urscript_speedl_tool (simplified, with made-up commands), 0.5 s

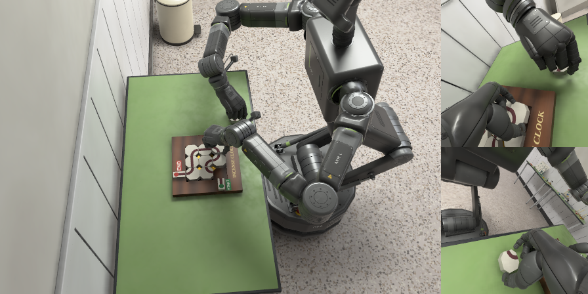R 62 1199 926, 0 100 0, 73 0 -68, 38, tips 16 10 125, 15 83 126, 6 43 74, -10 40 66, -21 39 60. L -2 1182 772, 0 100 0, 75 0 -66, 30, tips 14 -16 125, 15 -75 125, 7 -45 63, -10 -43 56, -22 -42 51. Camera 2027, 0 84 54, 100 -1 0

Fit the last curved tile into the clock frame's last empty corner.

right: speedl(in_tool([-0.001, -0.001, 0.013, 0.00, 0.00, 0.00]), a=5)
right: rq_move(182)
right: set_thumb([0.000, 0.010, 0.000])
right: set_index([0.000, -0.014, 0.000])
right: set_middle([0.000, 0.000, 0.000])
right: set_ring([0.000, 0.000, 0.000])
right: set_little([0.000, 0.000, 0.000])
left: speedl(in_tool([-0.001, -0.001, 0.019, 0.00, 0.00, 0.00]), a=5)
left: rq_move(218)
left: set_thumb([0.000, 0.000, 0.000])
left: set_index([0.000, 0.000, 0.000])
left: set_middle([0.000, 0.000, 0.000])
left: set_ring([0.000, 0.000, 0.000])
left: set_little([0.000, 0.000, 0.000])
